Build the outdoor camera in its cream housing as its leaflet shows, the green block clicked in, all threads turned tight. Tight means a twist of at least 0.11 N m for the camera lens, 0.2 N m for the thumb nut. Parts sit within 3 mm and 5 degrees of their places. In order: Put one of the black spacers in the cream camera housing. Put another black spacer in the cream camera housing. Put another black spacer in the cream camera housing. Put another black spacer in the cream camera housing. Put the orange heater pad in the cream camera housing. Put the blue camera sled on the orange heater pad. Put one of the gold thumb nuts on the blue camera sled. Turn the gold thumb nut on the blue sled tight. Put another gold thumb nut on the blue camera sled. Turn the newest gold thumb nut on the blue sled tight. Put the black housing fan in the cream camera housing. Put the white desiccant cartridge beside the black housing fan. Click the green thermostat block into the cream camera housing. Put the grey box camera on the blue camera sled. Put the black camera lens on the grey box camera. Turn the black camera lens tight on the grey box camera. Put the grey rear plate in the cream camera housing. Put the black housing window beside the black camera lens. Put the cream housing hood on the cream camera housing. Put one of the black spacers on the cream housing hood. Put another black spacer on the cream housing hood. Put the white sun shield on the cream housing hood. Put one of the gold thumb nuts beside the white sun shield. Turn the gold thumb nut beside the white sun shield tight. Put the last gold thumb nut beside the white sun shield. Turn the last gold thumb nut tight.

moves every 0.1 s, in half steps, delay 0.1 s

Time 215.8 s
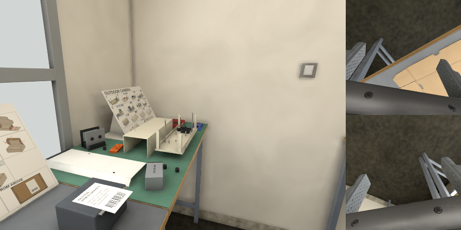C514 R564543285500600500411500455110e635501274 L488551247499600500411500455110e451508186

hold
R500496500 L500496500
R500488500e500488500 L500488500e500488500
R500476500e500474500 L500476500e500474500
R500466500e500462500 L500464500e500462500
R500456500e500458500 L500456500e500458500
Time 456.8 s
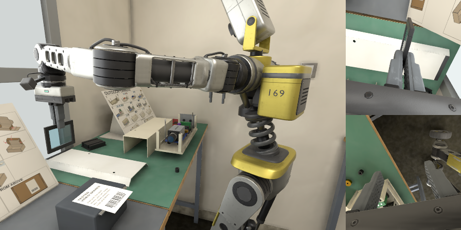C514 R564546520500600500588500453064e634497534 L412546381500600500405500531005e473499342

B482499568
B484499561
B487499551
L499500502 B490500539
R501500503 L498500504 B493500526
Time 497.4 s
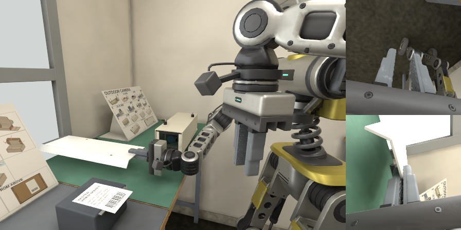C514 R462572399405499531501400500003e551553440 L531541318501600500483500599024e587499275

hold
hold
R504494502
hold
R501494503503500508500
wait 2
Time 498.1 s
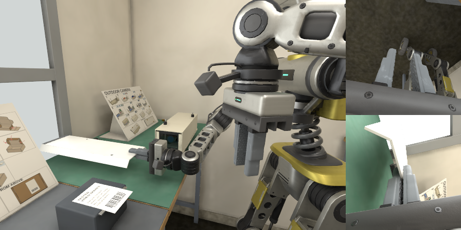C514 R462571399405499531501400500003e551553441 L531541318501600500483500599024e587499275

R507482505502498505500 L495496513501494498500
R512466512502496505500 L485490530502486496500
R516456518503494508500e491504553 L472482555502478494500
R516450520502494510500 L463476576503470493500
R518446519502494510500 L456474588504464491500
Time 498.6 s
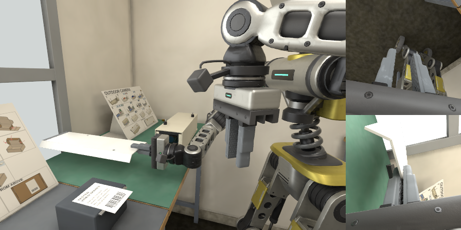C514 R464567401404499529501400500003e551554448 L528540323502600501476500597024e579497277

R519446521503492508500 L453472595505460489536
R522444525503492508500 L451472599505460489500
R524438530502492510500e496492561 L451470599506460492500
R526436535502492510500 L449470598506458492500
R529434539502490510500 L449470598508458492500e439474572
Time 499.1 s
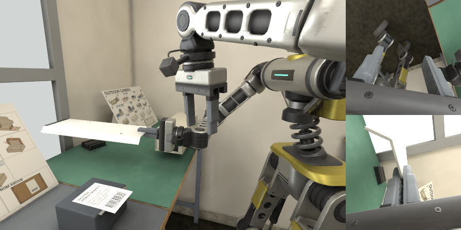C514 R470553407402497521503400499003e550554463 L515532350511599507442500582060e556492292

R532436548502488512500 L449472598509460493500
R537436557502486512500 L449470598509460493500
R538444564502486512500 L449470598511460494500
R538452568500486511500 L449470598510460496500
R538464575500486511500e539466602 L450472592510462498500
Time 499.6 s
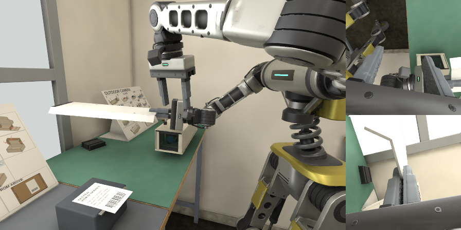C514 R478539419401494510505400498003e553550485 L502525373513597518418500557060e541487313

R536470578500484511500 L457476581508466497500
R533478580502482512500 L468482560508474497500
R529484580500480511500 L479488539504484500500
R526488581500478511500 L490494518502492501500
R523492579500478511500
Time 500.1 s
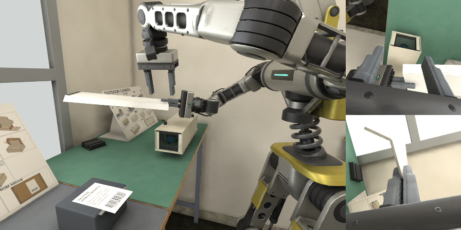C514 R487532439401490492510400499003e568537514 L491519394510595529405501531060e535484329

R521496574499480508500
R517496566497478507500 L501500498
R515494561497478507500
R512496557499476506500
R512494553498476506500
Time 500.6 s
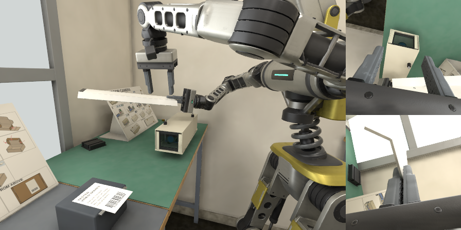C514 R493531458406487468513401503003e589516530 L490518395509595529404500529060e535484330

R511494550498476506500
R511494546498478506500
R512494544498476506500
R512492542496476505500
R511492540496476505500
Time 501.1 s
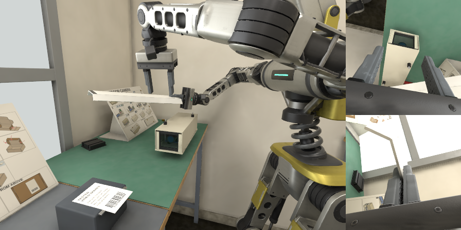C514 R496531471417488446511401504003e598504532 L490518395509595529404500529060e535484330

R512492538497476503500
R513494536497474503500
R513494536497476503500
R514494534497476503500
R516494535497476501500
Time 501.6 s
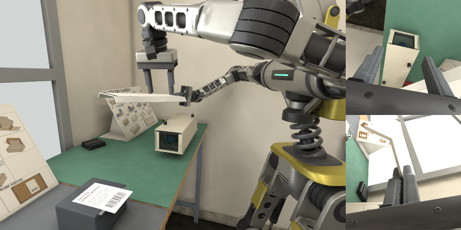C514 R500531482433490426509401506003e599502532 L490518395509595529404500529060e535484330

R518496534497476501500
R522500535497476501500
R526506535499476502500
R530514537500476500500
R534520536500480500500
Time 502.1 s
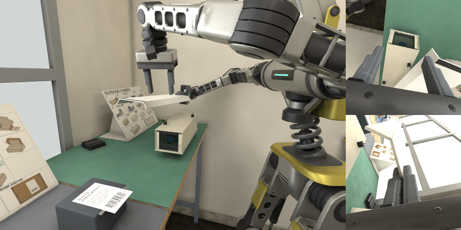C514 R506532492456495410504400504003e596506532 L490518395509595529404500529060e535484330

R542530535503484499500
R547540533504488500500
R542544529504492500500
R534544521502498501500
R521540511
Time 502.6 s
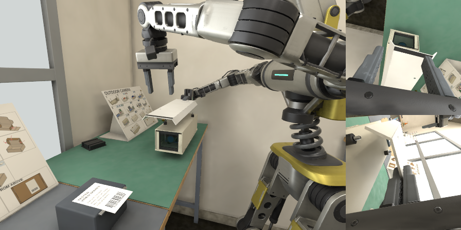C514 R517541502470503405501400496003e594509532 L490518395509595529404500529060e535484330

R511530505496500500500
R504516500
hold
hold
R498494499490500502500
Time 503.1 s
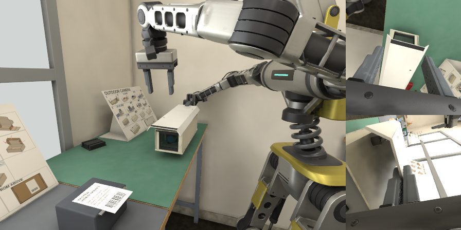C514 R520549504470506405500400494003e594510532 L490518395509595529404500529060e535484330

hold
R501496498491500501500
hold
R501496498493498501500
R500496500491498501500
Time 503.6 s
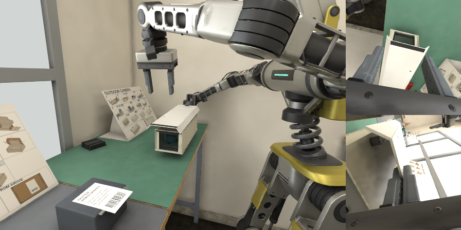C514 R520549504470504405500400496003e594511531 L490518395509595529404500529060e535484330

R501498498489496500500
hold
R501498498492496499500
hold
hold
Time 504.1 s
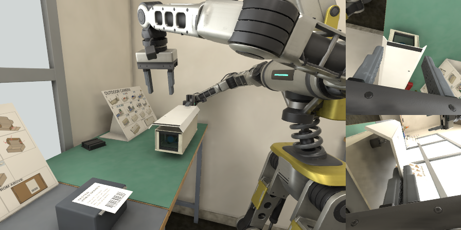C514 R520549503473502404498400499003e593513531 L490518395509595529404500529060e535484330

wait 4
R501496498
hold
hold
hold
R498502499494500504500
R496506498
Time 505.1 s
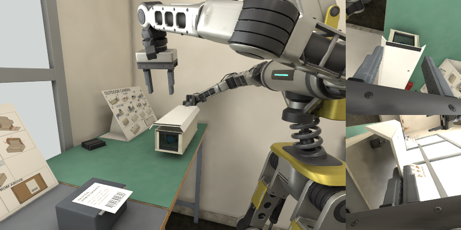C514 R520549503473502404497400499003e592513531 L490518395509595529404500529060e535484330

R498510499494500504500
R500508500
R500508500
R500508500
R501504498
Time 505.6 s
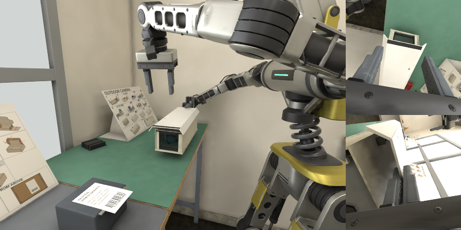C514 R519552503473501404499400499003e591515530 L490518395509595529404500529060e535484330

R503500497
R503502497
R503506499
R500510500495500502500
R500510500
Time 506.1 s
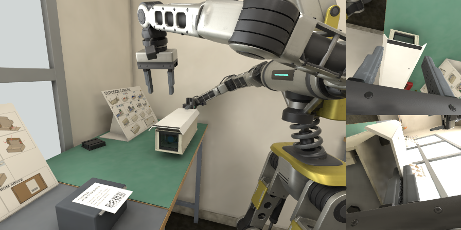C514 R520554503473500404500400500003e591517530 L490518395509595529404500529060e535484330

R500512500496500500500
R500514500
R500514500
hold
hold
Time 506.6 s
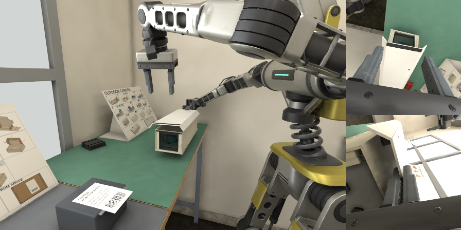C514 R520555503473495404499400505003e589519529 L491518395509595529404500529060e535484330

R500504500
R500496500
R502490501
R503486503
R502486505
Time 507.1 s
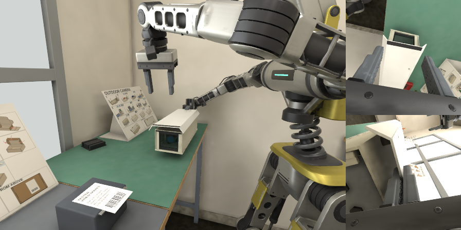C514 R520554503473499404499400502003e590517530 L490518395509595529404500529060e535484330

R499490502
R498494499492500503500
hold
hold
R501500498
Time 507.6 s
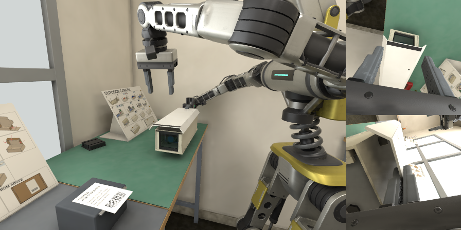C514 R520553504473499404499400501003e591517530 L490518395509595529404500529060e535484330

R500504500
R502508501
R500508500
R501508498
R501506498
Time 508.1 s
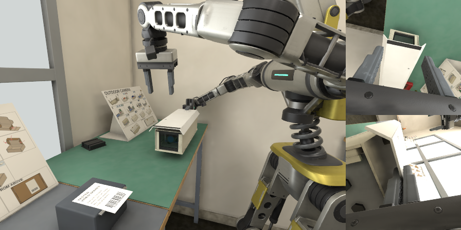C514 R520555504473499404499400501003e590518530 L490518395509595529404500529060e535484330

hold
R500498500
hold
hold
R500492500500500500510
R500488500
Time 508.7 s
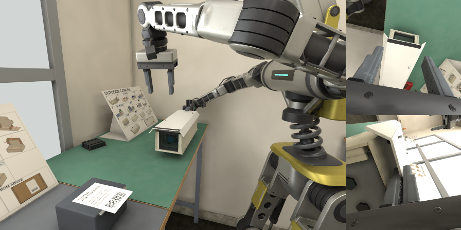C514 R520556504473499404499400501003e589519529 L490518395509595529404500529060e535484330

hold
R501500503
R505500513
R509500524
R510502533
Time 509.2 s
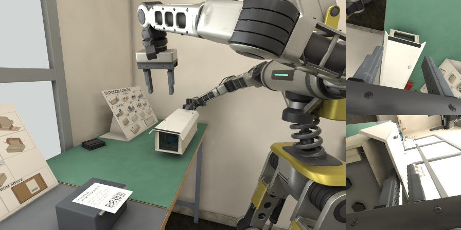C514 R520555505473499404500400501013e590518530 L490518395509595529404500529060e535484330

R510500537
R510498537502500501500
R510496533507500499500
R506490522518500494500
R503484512529496493500
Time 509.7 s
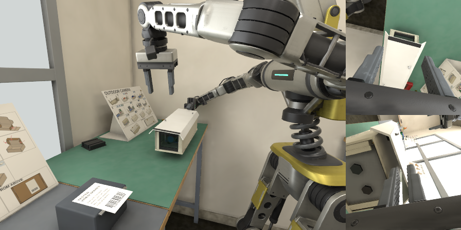C514 R523554514473501404499400499013e588519529 L490518395509595529404500529060e535484330

R503484508539488490500
R503486508545478491529
R506490511553468492500
R509492515561458495500
R509500519565452500500
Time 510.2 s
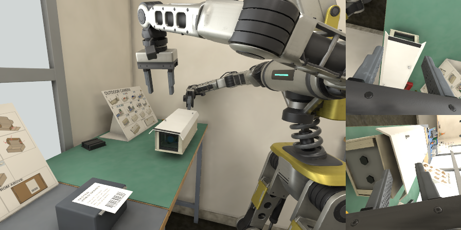C514 R524551517488537408496407463042e589511531 L490518395509595529404500529060e535484330

R508506523567448505500
R506510527567444511500
R503508528562442518500
R499508528557440524500
R496508529553438529500
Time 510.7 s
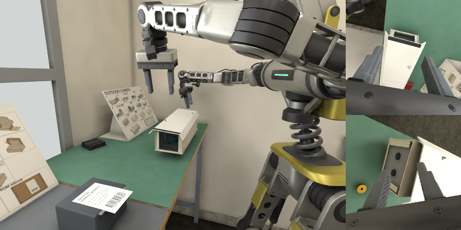C514 R526551522518580443525440424042e584509530 L490518395509595529404500529060e535484330

R493508527545434532500
R492508525538432534500
R489506521527428533500
R488506519518422529500
R487506514509418519500
